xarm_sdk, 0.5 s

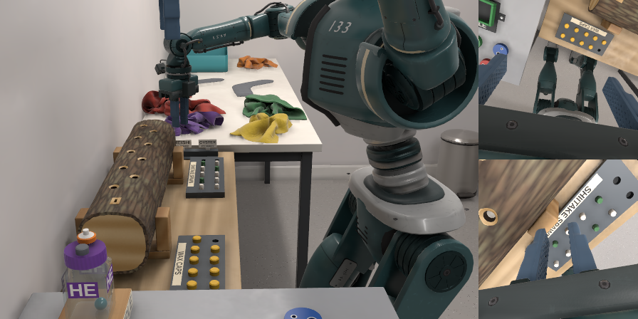R 361 -477 163, 1 0 -100, -71 -71 0, 23. L 416 152 484, 0 0 -100, 0 -100 0, 110. Base. Camera 465 975 571, -17 -93 -34, -98 18 0
right.set_servo_cartesian([360.9, -476.8, 163.4, -179.8, -0.6, -45.0])
right.set_gripper_position(181)
left.set_servo_cartesian([416.1, 151.8, 483.8, 180.0, 0.0, 0.0])
left.set_gripper_position(850)
base.move(0.0, 0.0, 0.0)

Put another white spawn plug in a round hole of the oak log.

right.set_servo_cartesian([274.2, -506.9, 91.6, -179.8, -0.4, -45.0])
left.set_servo_cartesian([416.5, 152.0, 483.6, 180.0, 0.0, 0.0])
base.move(0.1, 0.0, 0.0)
